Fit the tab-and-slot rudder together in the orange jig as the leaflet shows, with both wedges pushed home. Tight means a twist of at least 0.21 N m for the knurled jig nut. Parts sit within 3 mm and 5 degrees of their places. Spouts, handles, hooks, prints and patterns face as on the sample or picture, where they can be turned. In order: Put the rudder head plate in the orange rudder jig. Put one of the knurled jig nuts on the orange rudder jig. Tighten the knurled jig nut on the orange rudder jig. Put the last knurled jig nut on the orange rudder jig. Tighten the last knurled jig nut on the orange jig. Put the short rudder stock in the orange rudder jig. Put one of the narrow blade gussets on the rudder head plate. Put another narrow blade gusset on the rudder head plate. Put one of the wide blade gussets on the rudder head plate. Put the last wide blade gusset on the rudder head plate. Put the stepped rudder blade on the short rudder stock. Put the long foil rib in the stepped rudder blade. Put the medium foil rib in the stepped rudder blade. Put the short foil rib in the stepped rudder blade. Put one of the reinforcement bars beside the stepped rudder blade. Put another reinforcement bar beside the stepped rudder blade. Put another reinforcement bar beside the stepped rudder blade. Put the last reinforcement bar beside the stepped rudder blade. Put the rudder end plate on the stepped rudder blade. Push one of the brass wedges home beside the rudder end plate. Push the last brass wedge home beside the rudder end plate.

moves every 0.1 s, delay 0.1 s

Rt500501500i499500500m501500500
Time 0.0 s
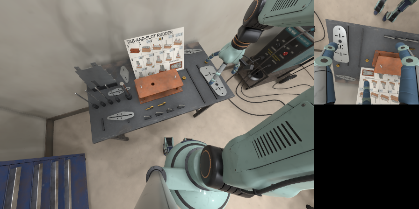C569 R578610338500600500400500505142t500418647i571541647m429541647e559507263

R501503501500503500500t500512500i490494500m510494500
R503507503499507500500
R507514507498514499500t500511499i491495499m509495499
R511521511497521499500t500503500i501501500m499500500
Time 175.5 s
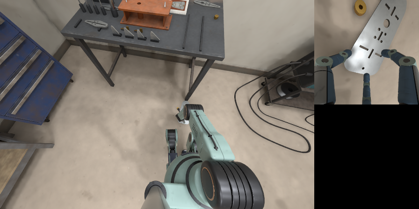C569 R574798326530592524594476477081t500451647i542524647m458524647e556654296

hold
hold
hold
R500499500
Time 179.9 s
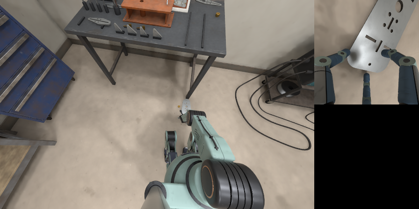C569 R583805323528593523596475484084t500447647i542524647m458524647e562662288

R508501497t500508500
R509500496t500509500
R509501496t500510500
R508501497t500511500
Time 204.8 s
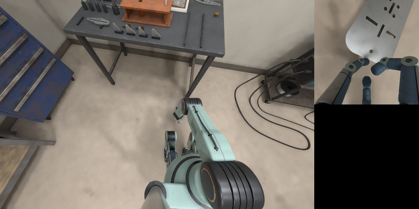C569 R558793323517597515589491455010t500499647i517509608m484510608e549645302

R483496542508512499500
R486496541508511499500t500488506
R491497539507509499500
R497497535506507499500
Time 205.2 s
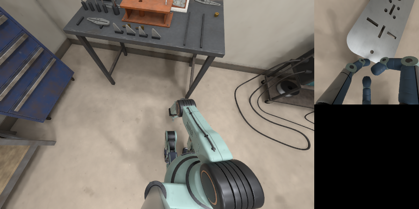C569 R547792330518597515580494440011t500502645i517509608m484510608e541647300

R501497532505505499500
R506497527t500483509
Rt500482509
Rt500481510
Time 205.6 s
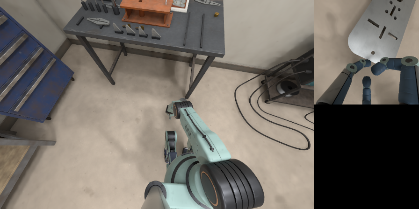C569 R542792335518597514575496434012t500504644i517509608m484510608e539649298

Rt500479510
Rt500478510
R512498522505500498500t500478510
R508501524506501498500t500477510
R504504526507502499500t500477510
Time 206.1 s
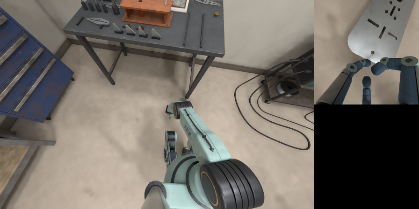C569 R541793335518597515574496433012t500504644i517509608m484510608e538649298

R504506522507502499500t500477510
R507506517
R508505513
R507503510t500486505
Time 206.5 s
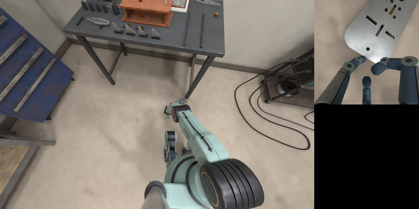C569 R538796336517597518573500432018t500488652i517509608m484510608e537654294

R506503507t500492503
R504504505503502497500t500496502
R503506503t500502500
R502508502t500505499
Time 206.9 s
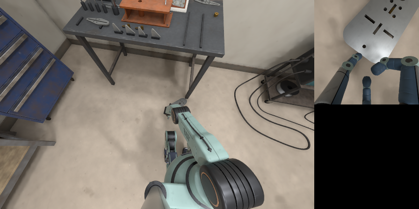C569 R537797336518596520574500433025t500477656i517509608m484510608e537656292

R502510501t500511497
R502510500t500512496
R502506500t500515495
R502503499t500513495
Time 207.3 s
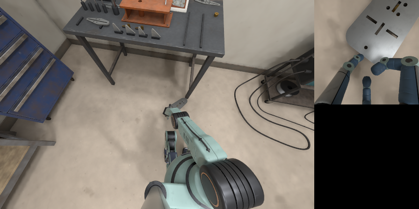C569 R537801336519596521573500432020t500484654i517509608m484510608e537663286

Rt500514494
Rt500512494
Rt500512494
Rt500513493
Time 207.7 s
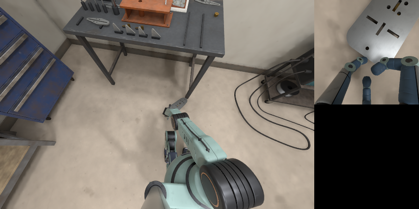C569 R537801336519596521573500431012t500496649i517509608m484510608e537664284

Rt500506497
Rt500499500
Rt500495502
Rt500496502
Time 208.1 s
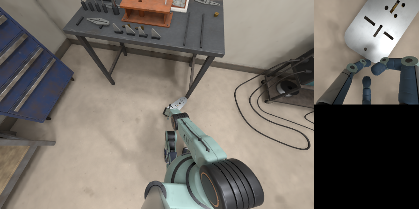C569 R537801336520596521573500431012t500503645i517509608m484510608e537664284

hold
hold
R500490500
R500479500
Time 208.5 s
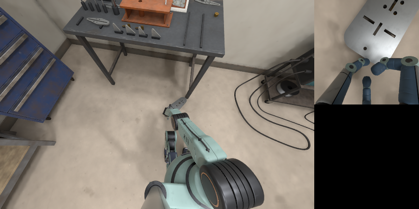C569 R537801336520596521572500431010t500500646i517509608m484510608e537664284

R498472501500499500500
R496471500500497501500
R491480502501493503500
R486493504501490504500
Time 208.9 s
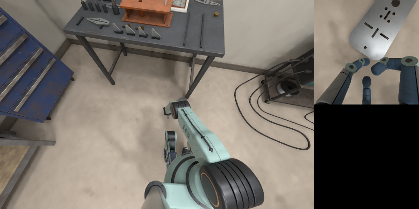C569 R536790337518596523575502434010t500500646i517509608m484510608e535648298

R484500503501488504500
R483501502501487504500
R483502499500487505500
R484503496498488505500
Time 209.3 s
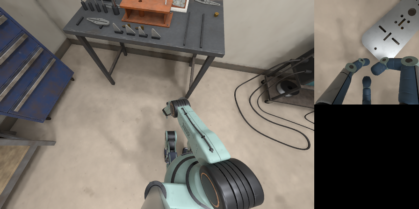C569 R528790338507596527586508449010t500500646i517509608m484510608e534645300

R485503494497488504500
R485502493498487503500
R487502490497487503500
R488503488496487503500
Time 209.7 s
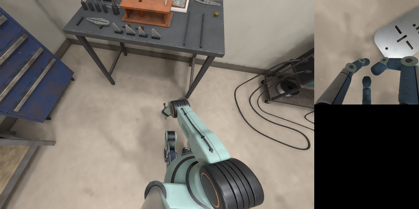C569 R521791335497597523593511465010t500500646i517509608m484510608e533645299

R490503487495488502500
R492503486495488501500
R494503485495487501500
R497503484495487500500
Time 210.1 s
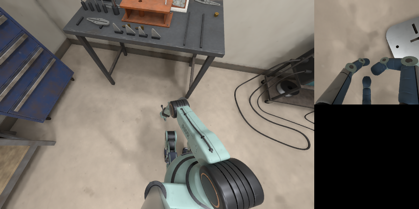C569 R517792328492598515598511483010t500500646i517509608m484510608e533646299

R500502484495488499500
R502502485494489497500
R504502485494489496500e498501500
R505502486494488494500
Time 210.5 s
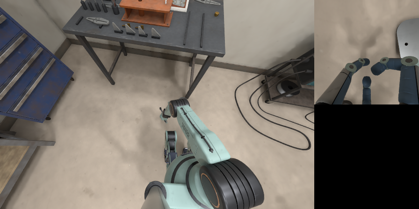C569 R517791321491599506600509499010t500500646i517509608m484510608e533644300

R510503486495487493500
R512503488496488493500
R512500491497489494500
R513500493498489493500
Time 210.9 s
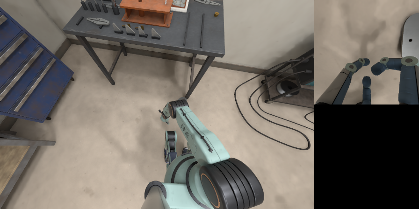C569 R521793315500600499599500517010t500500646i517509608m484510608e532646299

R514500495498488493500
R514500497499488492500
R515500500500489492500
R514499501501490492500
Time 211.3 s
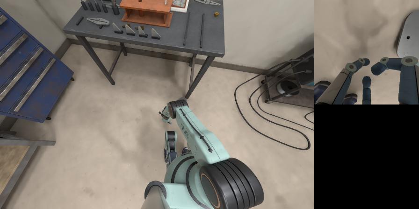C569 R528793313511599497594490534010t500500646i517509608m484510608e531646298

R511499502501492494500
R508499503501494496500
R505499502500497497500
R501500501500499499500
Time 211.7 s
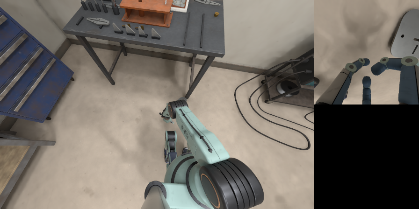C569 R532793315519598500588483544010t500500646i517509608m484510608e531646298

hold
R500500500
hold
B500502498
B501505494
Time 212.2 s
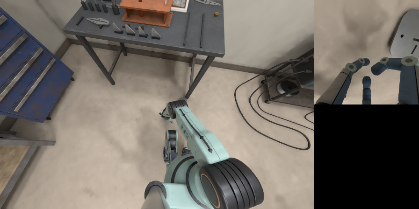C569 R532793315519598500588483544010t500500646i517509608m484510608e531646298

B502508490
B504511487
B505515483
B505518478
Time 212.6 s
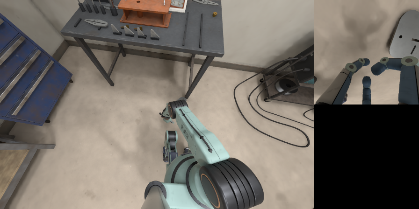C569 R532793315519598500588483544010t500500646i517509608m484510608e531646298

B506521475
B507524472
B508527468
B508529466
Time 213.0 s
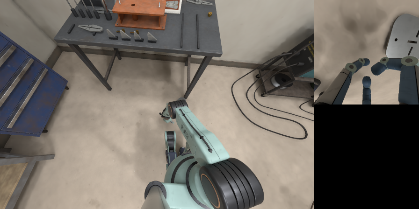C569 R532793315519598500588483544010t500500646i517509608m484510608e531646298

B509530464
B510532461
B510534459
B511536457
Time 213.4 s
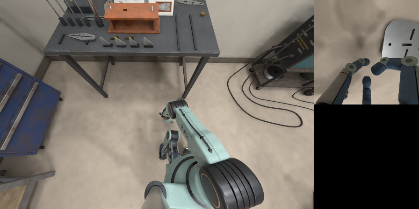C569 R532793315519598500588483544010t500500646i517509608m484510608e531646298

B511537455
B512538454
B512539454
B512539454
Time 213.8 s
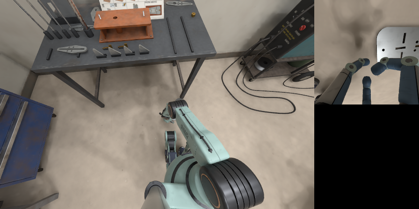C569 R532793315519598500588483544010t500500646i517509608m484510608e531646298

B512538454
B512538454
B512538454
B511537455
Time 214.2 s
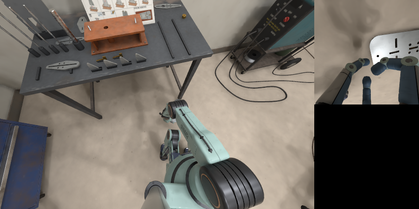C569 R532793315519598500588483544010t500500646i517509608m484510608e531646298

B511536457
B510534459
B510532462
B509530464
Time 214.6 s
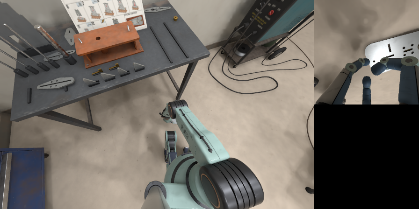C569 R533793315519598500588483544010t500500646i517509608m484510608e531646298

B508528466
B507526469
B507523472
B506520476
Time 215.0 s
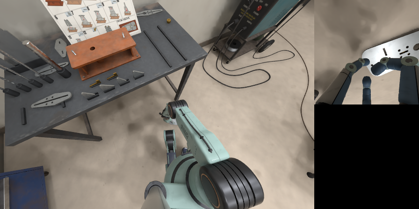C569 R533793315519598500588483544010t500500646i517509608m484510608e531646298

B505517480
B504514484
B503511487
B502507491
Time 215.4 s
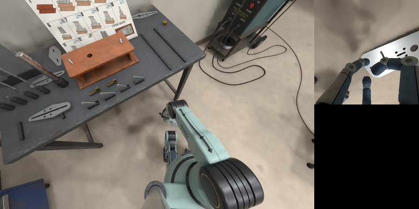C569 R533793315519598500588483544010t500500646i517509608m484510608e531646298

B501504495
hold
hold
R500509499502500500500
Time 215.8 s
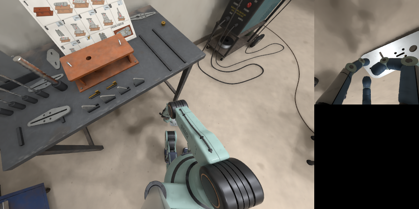C569 R533793315519598500588483544010t500500646i517509608m484510608e531646298

R501518499505499501500
R501523498507499501500
R501525498507499501500
R501523499506499501500
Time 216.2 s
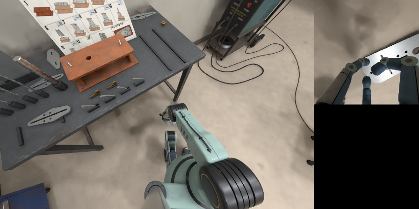C569 R533799314518598506588481543010t500500646i517509608m484510608e532652294

R501518500505499501500
R500510500504499501500
hold
hold
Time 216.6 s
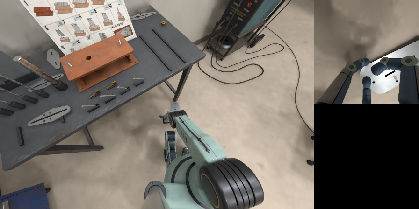C569 R533807314517598513588479543010t500500646i517509608m484510608e533661287

hold
R500501500
R500503500
R500505500
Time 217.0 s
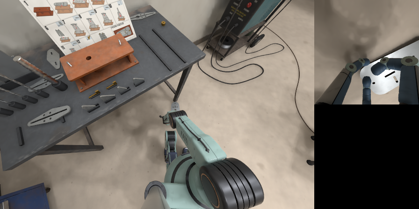C569 R533807314517598514588479543010t500500646i517509608m484510608e533661287

R500506501
R500504500
R500500500
R501500500t500498501
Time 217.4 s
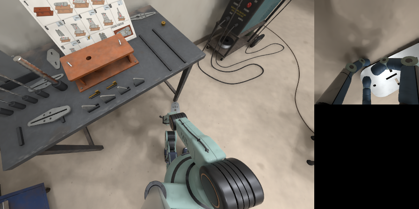C569 R533809314517598514588479543010t500501646i517509608m484510608e534664284

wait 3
Rt500499501
hold
R502501499499500500500
R505501499498500500500t500498501
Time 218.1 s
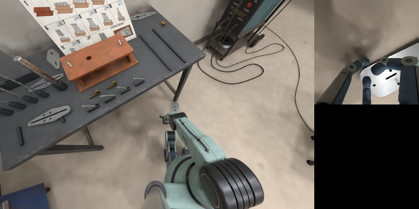C569 R533809314517598514588479543010t500501646i517509608m484510608e534663284

R506500498498500500500t500498502
R506500498498499500500
R507501497498498499500
R507501496497498499500t500498501
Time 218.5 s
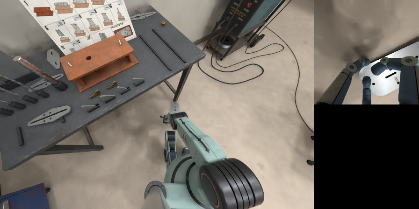C569 R535808314516598512587480544010t500501647i517509608m484510608e535663285

R507501496497497499500
R508501495496496499500t500497501
R509501494495496499500
R510502493495495499500
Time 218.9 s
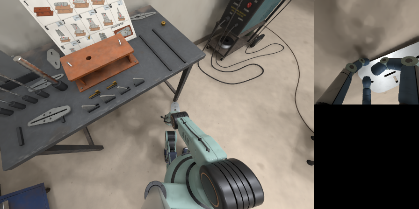C569 R538808313517598508585481549010t500500647i517509608m484510608e536663286

R511502492495494499500
R512502492495495499500t500499501
R512501493495495499500t500499501
R512501494495494499500
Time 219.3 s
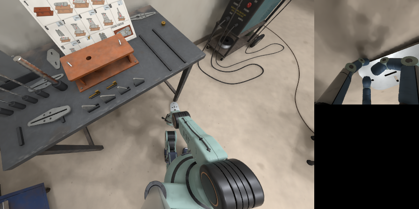C569 R541808310518598503581484557010t500500647i517509608m484510608e539663286

R512502494495494499500
R512502494496494499500
R513502495496494499500
R513502495496494500500
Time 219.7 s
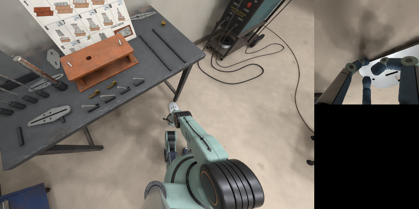C569 R546808308519598499575486564010t500500647i517509608m484510608e541663287

R512502496496495500500
R512502496496496500500
R509502497497497500500
Rt500500501
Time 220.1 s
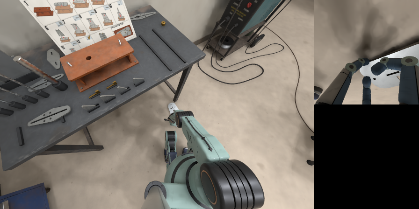C569 R550808307519598495570490571010t500499647i517509608m484510608e544663287

hold
Rt500500501
Rt500499500
Rt500499500
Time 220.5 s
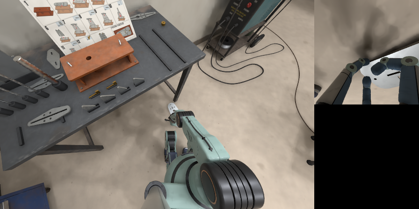C569 R551808307518598494569491572010t500500647i517509608m484510608e545663287

R504502498500499499500
R506500498499497500500
R509500498498496500500
R511500499498495500500
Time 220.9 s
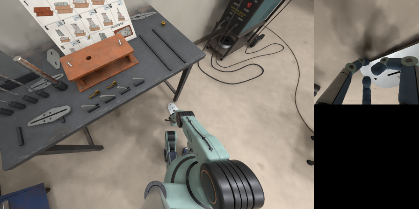C569 R552808307519598494568491573010t500499647i517509608m484510608e545663288

R512500499498494500500t500501500
R512500499498494501500
R512501500498494501500t500502499
R512501501498494500500
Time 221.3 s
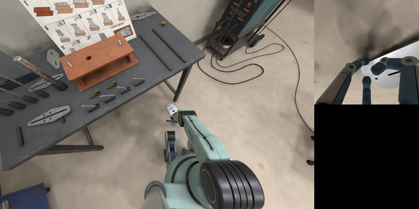C569 R556808306519598493561494579010t500499647i517509608m484510608e548662288

R512501501499494500500
R512500501499494501500t500502499
R513500502500494501500
R512500503500494500500
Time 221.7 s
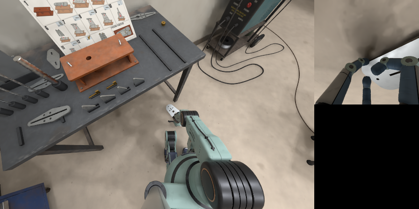C569 R561808306518598492554497584010t500499647i517509608m484510608e551662288

R512500503500494500500
R512501503500493500500t500503499
R511501504501493500500t500503498
R511500504501494500500
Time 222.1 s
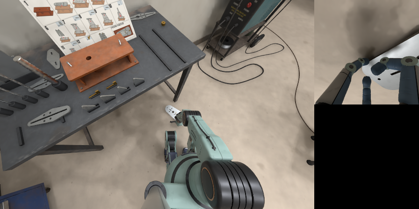C569 R566808307518598494546497589010t500499647i517509608m484510608e555662288

R511500505501494500500t500503498
R511500505501494499500
R510500505501494499500
R510500506502493499500
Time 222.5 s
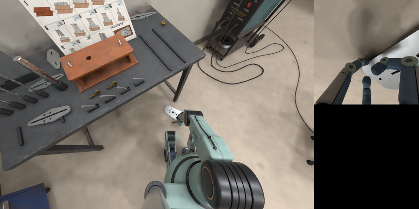C569 R571808309519598497537496593010t500499647i517509608m484510608e557662288

R510500506502494499500t500504499
R509500506502495499500
R506501504501496499500
Rt500504498
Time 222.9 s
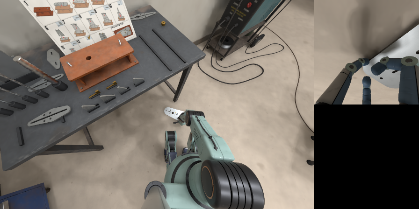C569 R575808311520598501529493595010t500500647i517509608m484510608e560662288

hold
Rt500503498
Rt500502498
hold
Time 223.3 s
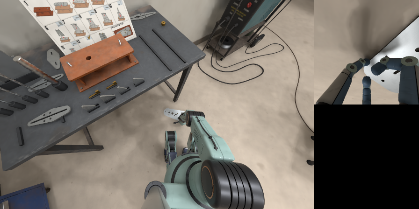C569 R576808312521598501527493596011t500502646i517509608m484510608e560663288

Rt500500499
R500498498
R499494496t500499501
R499485497t500498501
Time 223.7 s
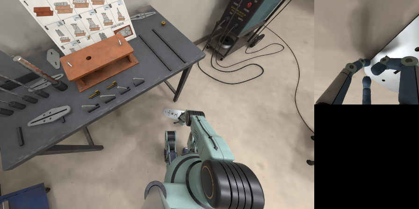C569 R576807311521598501527493596011t500502645i517509608m484510608e560662288

R499475499t500498502
R499472500500496500500
R496475501499491499500
R494481502498487498500
